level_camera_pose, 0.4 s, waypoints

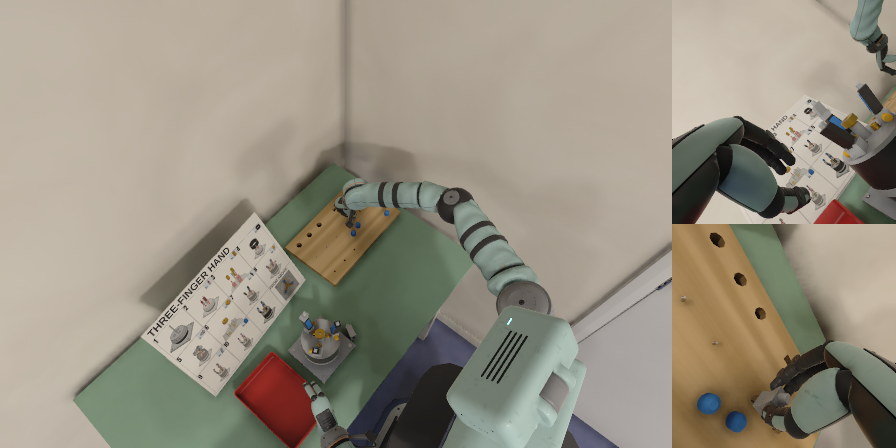R 28 1217 800, 35 93 5, -75 25 61, 14, tips 13 27 103, 19 54 105, 5 53 104. L -71 1131 230, -36 72 60, 37 70 -61, 24, tips 13 -21 104, 18 -58 105, 4 -58 105. Base. Camera 2086, -1 85 53, 100 1 0
R507804450535593505425525561014t500500500i500500500m500500500 L482783308464572560537570439024t500500500i500500500m500500500 B500500500

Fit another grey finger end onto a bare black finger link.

R505795436536593502429526566000t501510497i500494498m500495499 Li500500501
